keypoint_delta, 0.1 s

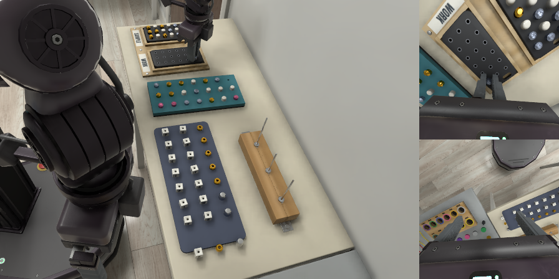R -77 435 172, 0 100 0, 9 0 100, 110. L 31 659 786, 0 100 0, 47 0 88, 11. Base. Camera 693, 10 80 59, 99 -12 0

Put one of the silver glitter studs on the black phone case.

R500500500 L500501500504501508495501491 B500500500
